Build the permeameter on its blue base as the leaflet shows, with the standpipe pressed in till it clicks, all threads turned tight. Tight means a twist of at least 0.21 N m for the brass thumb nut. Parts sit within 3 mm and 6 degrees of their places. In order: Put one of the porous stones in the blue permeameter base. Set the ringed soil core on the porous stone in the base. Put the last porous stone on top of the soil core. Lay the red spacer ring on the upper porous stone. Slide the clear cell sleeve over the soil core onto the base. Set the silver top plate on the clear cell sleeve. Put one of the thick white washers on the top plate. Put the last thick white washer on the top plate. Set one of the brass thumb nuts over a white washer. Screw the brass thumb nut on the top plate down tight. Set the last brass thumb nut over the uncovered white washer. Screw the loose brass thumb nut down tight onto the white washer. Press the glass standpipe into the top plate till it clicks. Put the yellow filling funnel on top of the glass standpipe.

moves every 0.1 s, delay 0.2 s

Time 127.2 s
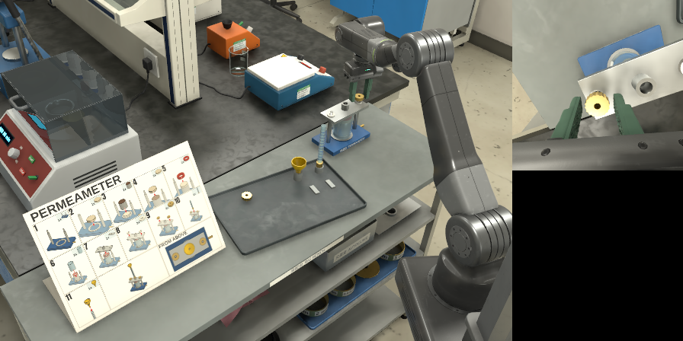C540 R581750635500600500417500445039e596661549

R501499499500447501500
R501499499500447501500
R501499499501447500500
R500499499501448500500
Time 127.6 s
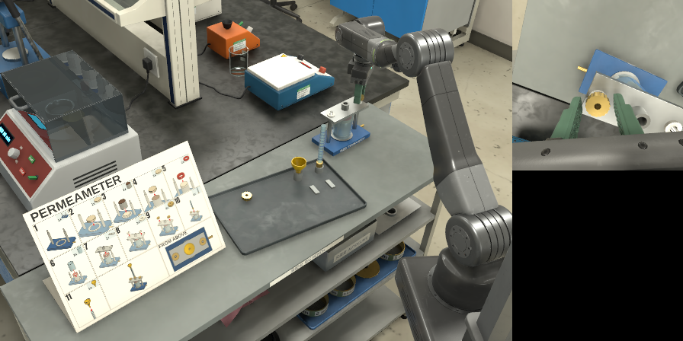C540 R581750635500600499480499402039e597661549

R500499499500448500500
R501499499500447500500
R501500499500447500500
R501499499500447500500
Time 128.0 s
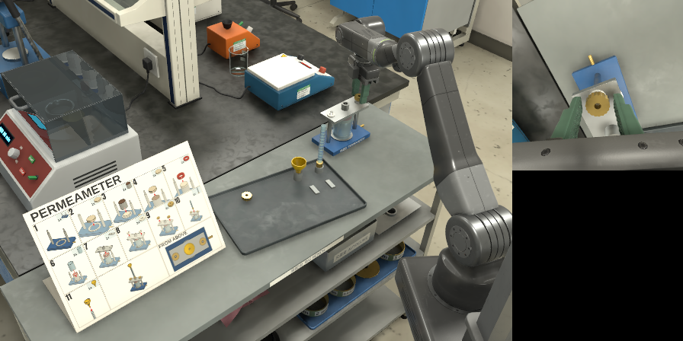C540 R581750635500600500555500417039e596661549

R500499499500447500500
R500499499500451501500
R501499499500469501500
hold
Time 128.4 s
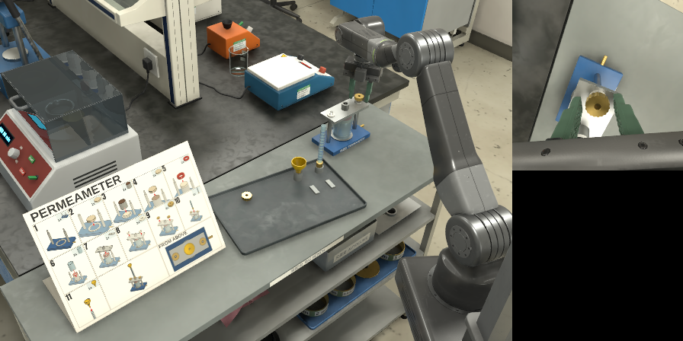C540 R581750635500600500598500480039e596661549

R501499499501498500500
R500499499500500500482
R500499499500500500500
hold
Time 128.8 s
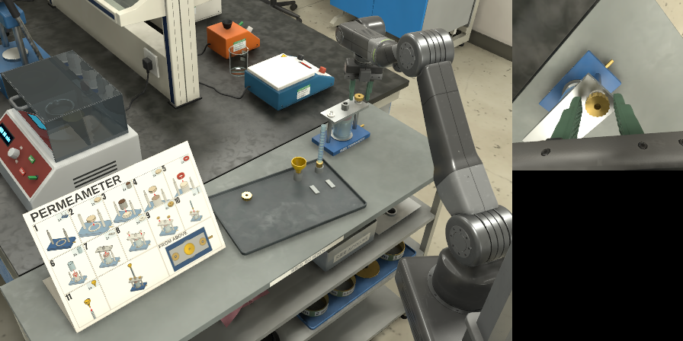C540 R581750635500600500600500498039e596661549

hold
hold
hold
R501499499500504500500
